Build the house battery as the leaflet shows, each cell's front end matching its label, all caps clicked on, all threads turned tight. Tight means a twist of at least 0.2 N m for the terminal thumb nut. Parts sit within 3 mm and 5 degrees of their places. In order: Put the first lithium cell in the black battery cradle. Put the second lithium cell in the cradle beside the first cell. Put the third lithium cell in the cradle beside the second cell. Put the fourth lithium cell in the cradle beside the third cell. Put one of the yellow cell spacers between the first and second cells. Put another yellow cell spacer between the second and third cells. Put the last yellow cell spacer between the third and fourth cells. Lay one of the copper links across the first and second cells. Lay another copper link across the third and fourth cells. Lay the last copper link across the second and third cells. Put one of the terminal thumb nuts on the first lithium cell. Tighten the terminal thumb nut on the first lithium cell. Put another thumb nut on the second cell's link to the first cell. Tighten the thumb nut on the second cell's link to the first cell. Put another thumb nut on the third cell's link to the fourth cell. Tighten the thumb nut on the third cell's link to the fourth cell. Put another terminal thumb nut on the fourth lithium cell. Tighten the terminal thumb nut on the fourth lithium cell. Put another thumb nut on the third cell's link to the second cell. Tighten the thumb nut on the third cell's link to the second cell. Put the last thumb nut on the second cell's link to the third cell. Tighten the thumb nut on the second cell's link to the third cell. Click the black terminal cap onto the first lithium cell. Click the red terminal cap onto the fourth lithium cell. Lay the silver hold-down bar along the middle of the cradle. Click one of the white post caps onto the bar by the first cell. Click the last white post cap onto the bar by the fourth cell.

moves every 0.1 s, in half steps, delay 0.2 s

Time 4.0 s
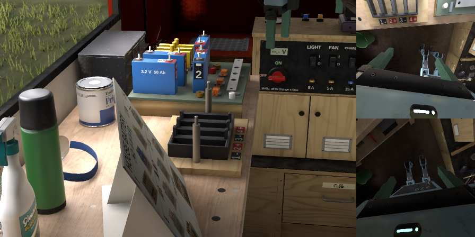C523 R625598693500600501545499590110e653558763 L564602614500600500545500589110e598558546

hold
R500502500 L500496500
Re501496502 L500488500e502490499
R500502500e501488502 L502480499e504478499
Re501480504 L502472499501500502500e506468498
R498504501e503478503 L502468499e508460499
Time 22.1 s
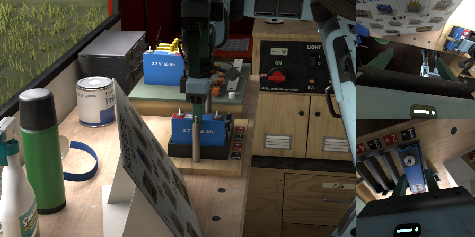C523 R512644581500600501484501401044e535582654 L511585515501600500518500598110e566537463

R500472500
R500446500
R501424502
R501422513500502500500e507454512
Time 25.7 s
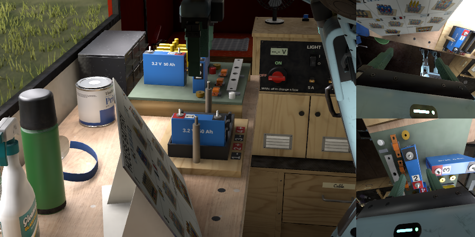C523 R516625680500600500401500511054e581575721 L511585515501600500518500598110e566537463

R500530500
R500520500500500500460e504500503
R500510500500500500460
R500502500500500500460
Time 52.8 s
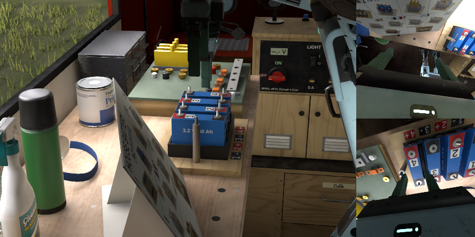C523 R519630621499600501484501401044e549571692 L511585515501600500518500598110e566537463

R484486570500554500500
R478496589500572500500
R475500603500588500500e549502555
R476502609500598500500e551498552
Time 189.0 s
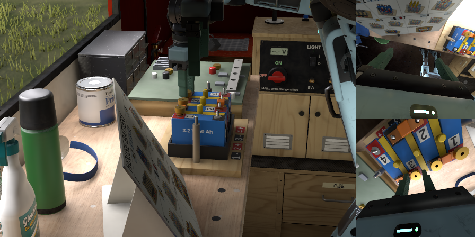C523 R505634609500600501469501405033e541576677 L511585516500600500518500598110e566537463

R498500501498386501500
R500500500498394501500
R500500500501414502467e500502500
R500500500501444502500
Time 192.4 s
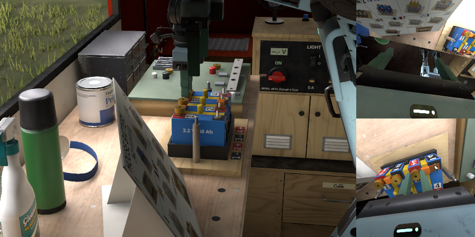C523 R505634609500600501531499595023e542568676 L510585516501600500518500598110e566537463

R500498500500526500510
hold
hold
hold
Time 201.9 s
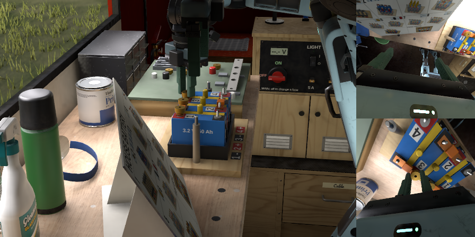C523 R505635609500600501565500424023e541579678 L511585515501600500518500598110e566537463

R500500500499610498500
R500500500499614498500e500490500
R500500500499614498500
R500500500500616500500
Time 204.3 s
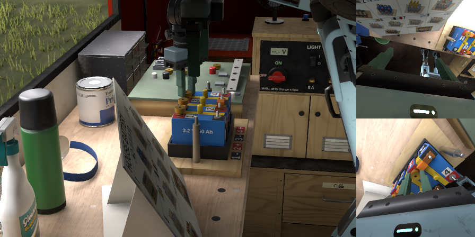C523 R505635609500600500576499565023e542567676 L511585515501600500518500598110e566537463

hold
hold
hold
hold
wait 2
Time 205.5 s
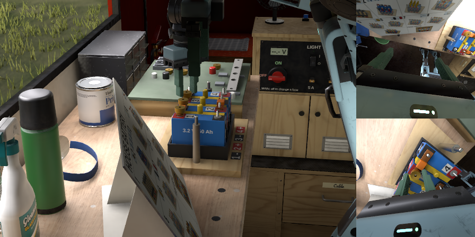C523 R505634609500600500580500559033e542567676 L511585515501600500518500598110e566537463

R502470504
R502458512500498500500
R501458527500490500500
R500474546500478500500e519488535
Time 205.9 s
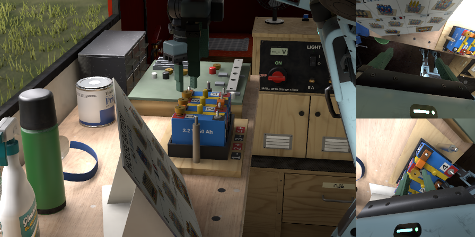C523 R506630610500600500580500559033e543565677 L511585515501600500518500598110e566537463

R499494564500462500500e524498548
R498508588501448502500e531512565
R498516608501436502500e541520578
R499520622500422500500
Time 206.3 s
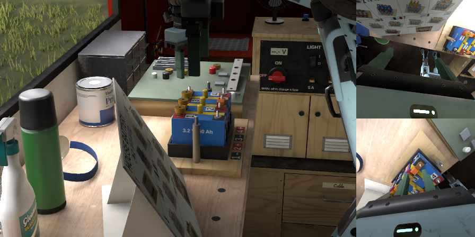C523 R505625621500600500566500575033e547563684 L511585515500600500518500598110e566537463

R500518624502414499500e552542581
R499520622503410501500e551548572
R498520617501412502505
R497518616501412502500
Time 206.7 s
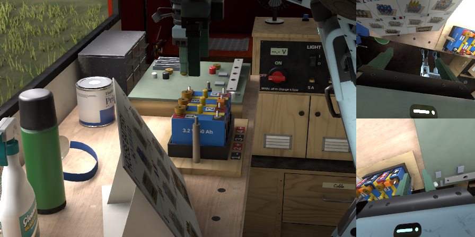C523 R505629646500600500515500599033e556570701 L511585516501600500518500598110e566537463

R498518613503414501500
R500518612503416501500
R500518612503420501500e549510535
R498518613503422501500e543508529
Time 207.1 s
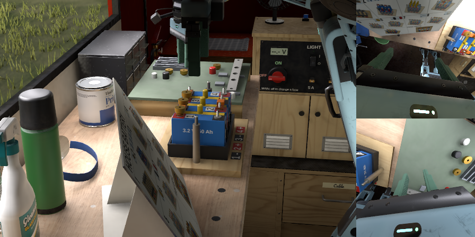C523 R505634671500600500452500588038e568577713 L511585515500600500518500598110e566537463

R499518615502424499500e535512522
R499518606500434500500e530510518
R497516591501448502500
R499522564503466501500
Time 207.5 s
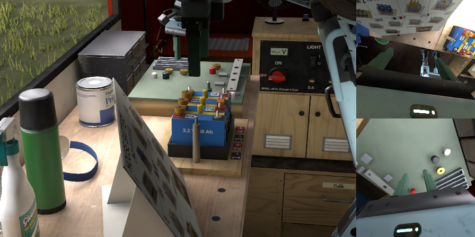C523 R505637696501600500413500549038e577580720 L511585515500600500518500598110e566537463

R499524539503480501500
R499524519
R499520507500498500500
R501512502
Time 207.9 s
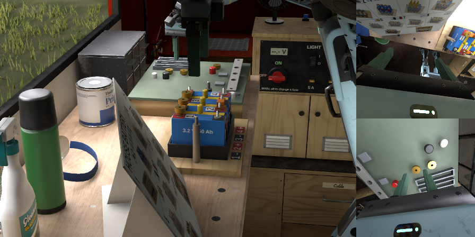C523 R505642708500600501404500528038e581582722 L511585515501600500518500598110e566537463

hold
hold
hold
hold
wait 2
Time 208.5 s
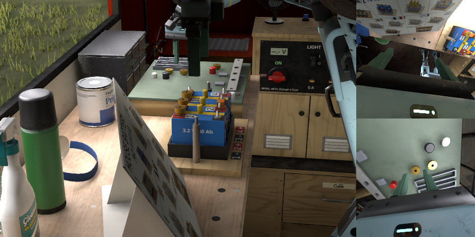C523 R505644708500600501404500528038e581583722 L511585515501600500518500598110e566537463

hold
hold
hold
R498502501
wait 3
R500508500500494500500
R500518500500490500500
R500526500500492500500
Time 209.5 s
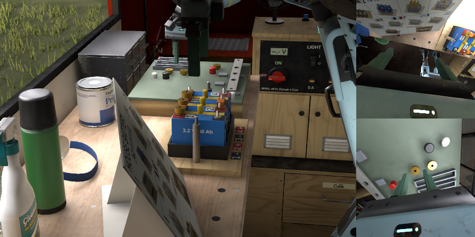C523 R505644708500600501404500528038e581583722 L511585515501600500518500598110e566537463

R500528500500494500500
R500526500
R500520500
R500510500
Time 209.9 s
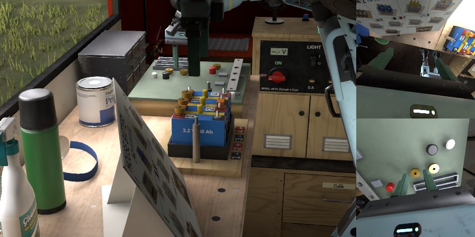C523 R505649708500600501402500522038e580585722 L511585516501600500518500598110e566537463

R500504500500500500462
hold
hold
hold
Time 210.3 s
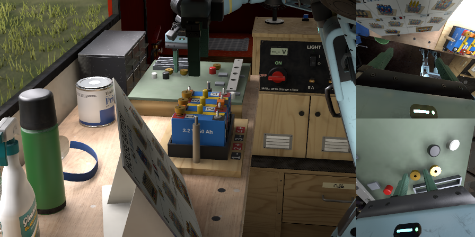C523 R505652708500600501402500522032e580586722 L511585515501600500518500598110e566537463

R500498500
R500488500
R502474499
R502454495
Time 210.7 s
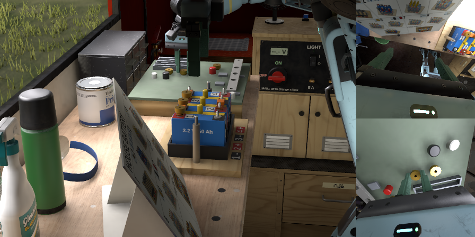C523 R505652708500600501402500522025e580586722 L511585516501600500518500598110e566537463

R499440487500498500500
R501446477500488500500
R501464465502476499500e493478495
R502474446502458499500
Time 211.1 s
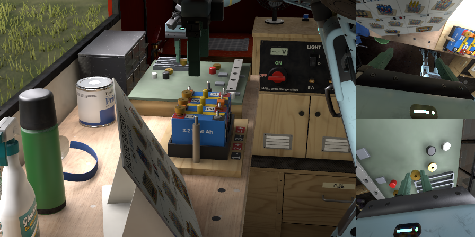C523 R505641706500600501402500520025e581583722 L511585516501600500518500598110e566537463

R502478426500440500500
R503480407500422500500
R502480396500410500500
R503480393499404498500e461486476
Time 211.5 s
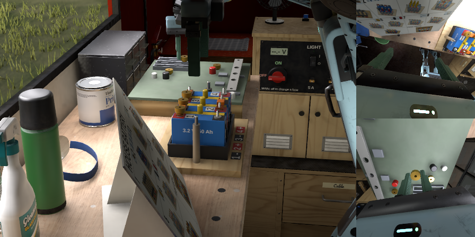C523 R505636693500600501401500484025e578580720 L511585516501600500518500598110e566536463

R504482395499400498500e460484472
R502480401500400500500e458486469
R503480402500400500500e456490465
R503482402500400500500e454492462
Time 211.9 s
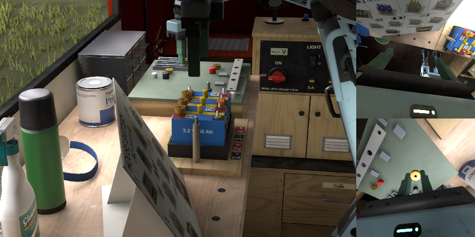C523 R506632671500600501437501423025e571578715 L511585515501600500518500598110e566537463

R503480398500398500500e454490457
R503480398500400500500e452488451
R504480395500404500500e451490445
R503484402499416498500e453494444
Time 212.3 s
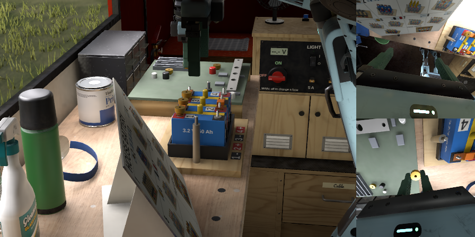C523 R507628650500600501506501400025e561575707 L511585516500600500518500598110e566537463

R503484414497430499500e459494447
R501486431498446501500e469494456
R502490449500462500500
R501500465500476500500
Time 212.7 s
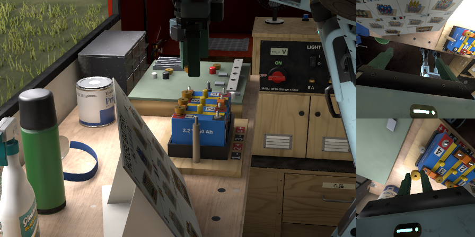C523 R507624630500600501561500420025e551574695 L511585515501600500518500598110e566537463

R502508478500486500500
R500512488
R500512496
hold
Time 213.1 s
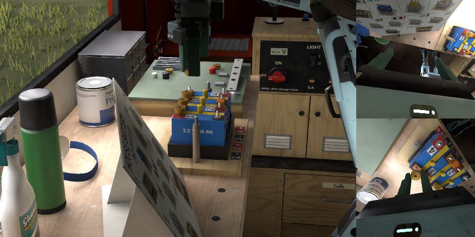C523 R508624623500600501573500432025e547574689 L511585515501600500518500598110e566537463

hold
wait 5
R500512500
R500526500
R500532500
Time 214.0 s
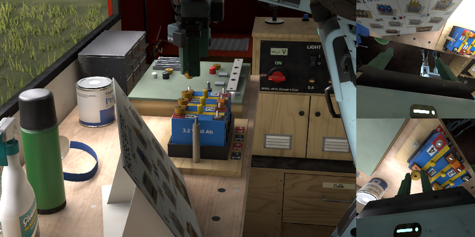C523 R507626623500600501573500431025e546574689 L511585515501600500518500598110e566537463

R500530500
R500526500
R500522500
R500512500
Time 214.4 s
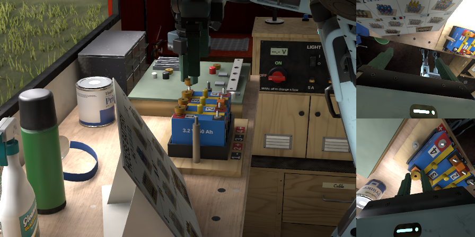C523 R507631622500600501573500431025e546578689 L511585516501600500518500598110e566537463

hold
hold
R500504500500518500500e501496502
R500504500500542500500
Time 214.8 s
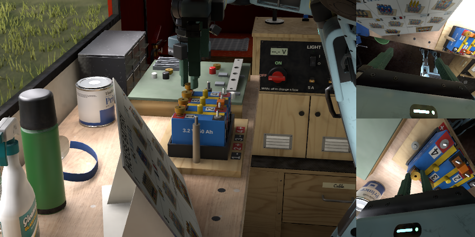C523 R508634622500600501573500432025e546579689 L511585515500600500518500598110e566537463

R500504500499564498500
R500504500499580498500e503496501
R501504502499598498500
R501504502499610498500
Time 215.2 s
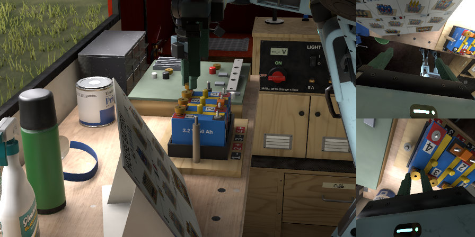C523 R508634622500600501545500411025e546578689 L511585515501600500518500598110e566537463

R501504502499614498500e501492502
R501504502499616498500
R501504502500618500500
R501504502499616498500e502490499
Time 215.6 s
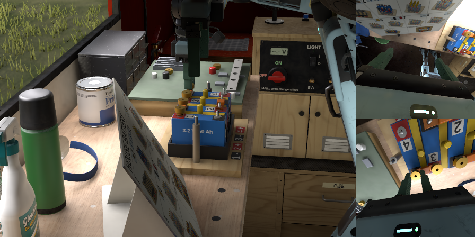C523 R508634623500600500467500405025e546577689 L511585515501600500518500598110e566537463

R501502502499616498500
R501502502499616498500
R501502502501616497500
R501502502501616497500e499492498
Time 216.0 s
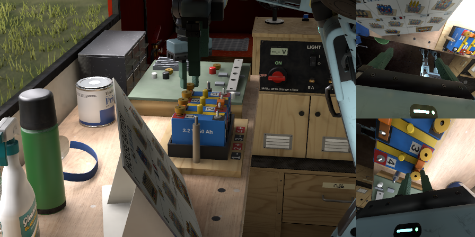C523 R508634623499600499407499463025e547575689 L511585515501600500518500598110e566536463

R501502502499616498500
R500502500499616498500e501488497
R502502499499616498500
R502502499499616498500
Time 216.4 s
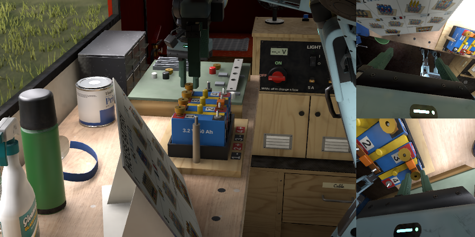C523 R508634623499600500411499546025e547574689 L511585515501600500518500598110e566537463

R502502499499616498500e501488497
R502502499498616496500
R502502499499616498500
R502502499499618498500e500486496
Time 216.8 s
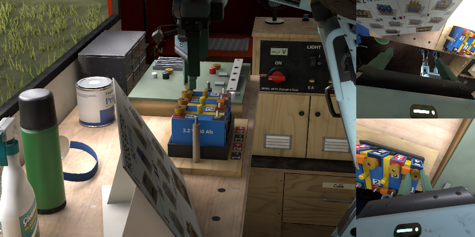C523 R508634623499600501477499597025e547571689 L511585515501600500518500598110e566537463

R502502499499616498500
R502502499499602498500
R502502499499580498500
R502502499499554498500e501492497
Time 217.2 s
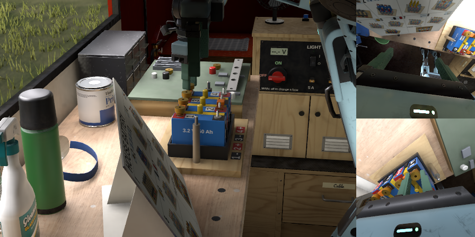C523 R508634623499600501557500582025e547569688 L511585515501600500518500598110e566537463

R502502499500530500510
R502502499500514500508
hold
hold
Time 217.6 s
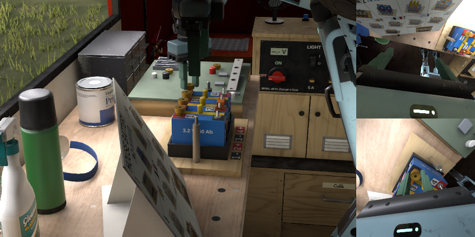C523 R508634622500600501582500557034e547567687 L511585515501600500518500598110e566537463

R498498501500492500500
R498500501500476500500
R500500500500452500500
R500500500500418500500e499508503
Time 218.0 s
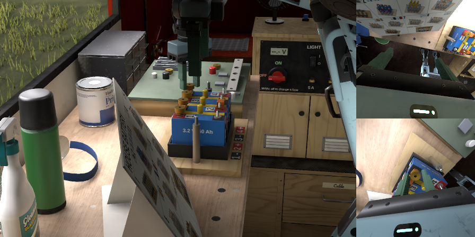C523 R508634622500600501580500560033e547567687 L511585516501600500518500598110e566537463

R500500500500392500500
R500500500500380500500e499510503
R500500500501378502500
R500500500501380502500
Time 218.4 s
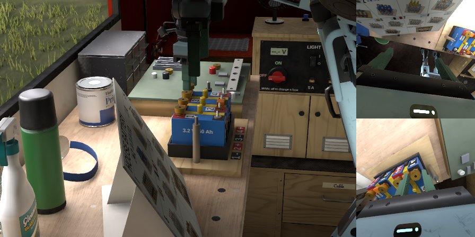C523 R508634622500600500528500596033e547569688 L511585515501600500518500598110e566537463

R500500500500384500500e498510501
R498500501500384500500
R500500500501386502500
R500500500501384502500e500506500
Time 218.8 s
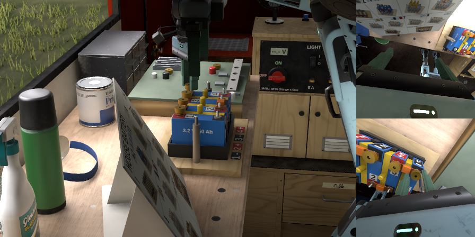C523 R508634622500600500444500583033e547572689 L511585516501600500518500598110e566537463

R500500500500386500500
R500500500500384500500
R500504500501384502500e498510501
R500500500501386502500
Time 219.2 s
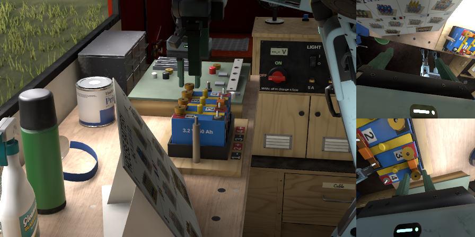C523 R508634622500600500401500512033e547573689 L511585515500600500518500598110e566536463

R500498500501386502500
R500500500500384500500e498508501
R500500500500384500500
R500500500501386502500e500504500
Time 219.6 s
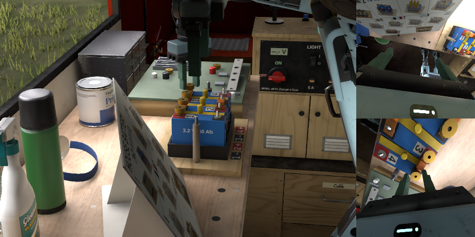C523 R508634622500600500426500433033e546576689 L511585515500600500518500598110e566537463

R500498500501384502500
R500500500501384502500e500504500
R500502500500386500500
R500498500500392500500
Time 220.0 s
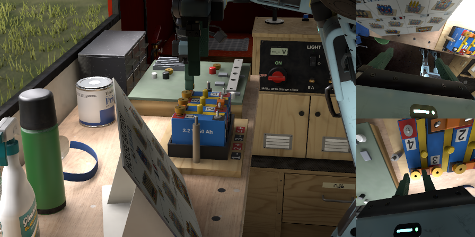C523 R508634622500600501502501400033e546577689 L511585515500600500518500598110e566536463

R500500500500410500500e501502502
R500500500500436500467
R500500500500468500500
hold
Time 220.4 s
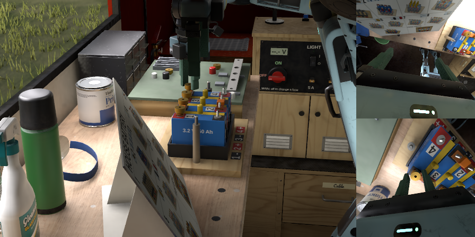C523 R508634622500600500568500426033e546579689 L511585516501600500518500598110e566537463

hold
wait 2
R500500500500536500500
R500500500500572500500
R500500500500596500500e501492502
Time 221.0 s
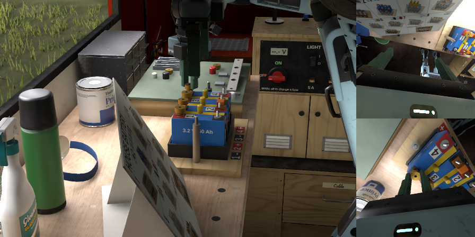C523 R508634622500600501573500432023e546579689 L511585516501600500518500598110e566537463

R500500500499608498500
R500500500499614498500
R500500500499614498500e503492501
R500500500500616500500
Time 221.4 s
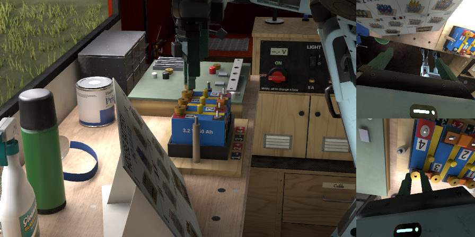C523 R508634622500600501517501401023e546578689 L511585515501600500518500598110e566537463

R500500500500616500500
R500500500499618498500e501492502
R500500500499616498500
R500500500500616500500
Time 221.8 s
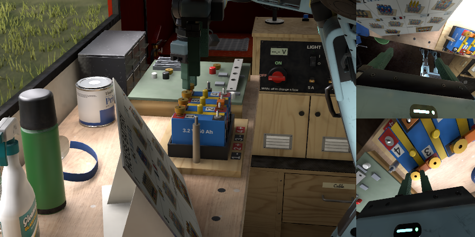C523 R508634622500600501437500422023e546577689 L511585515501600500518500598110e566537463

R500500500500616500500e502488499
R500500500499616498500
R500500500499614498500
R500500500499616498500e502488499
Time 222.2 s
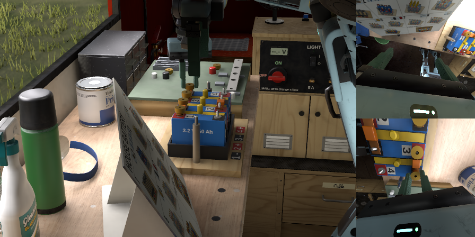C523 R508634622500600500400500497023e547574689 L511585516500600500518500598110e566537463

R500500500499616498500
R500500500499616498500
R500500500499616498500e502488499
R500500500499616498500
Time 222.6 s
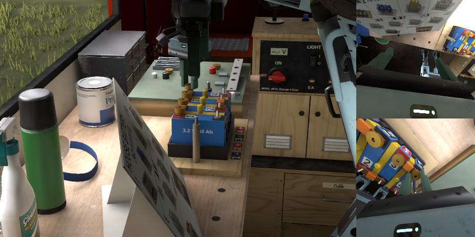C523 R508634623499600501432499574023e547572689 L511585515500600500518500598110e566537463

R502500499499618498500
R502500499497616499500e502490499
R502500499497600499500
R502500499497580499500
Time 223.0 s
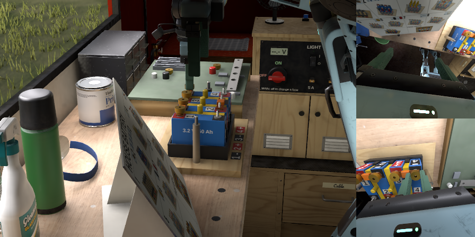C523 R508634623500600501512499599023e547570688 L511585515501600500518500598110e566537463

R502500499499554498500
R502500499500530500510e502492499
hold
hold
